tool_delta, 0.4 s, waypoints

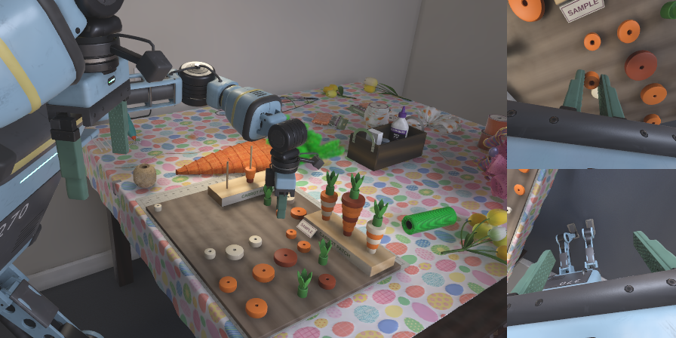R -174 249 478, 0 100 0, -12 0 -99, 110. L 99 605 948, 0 100 -1, 1 -1 -100, 20. Base. Camera 704, 2 46 89, 100 -5 0

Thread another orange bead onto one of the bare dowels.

R500500500 L455419472500500505491 B500500500
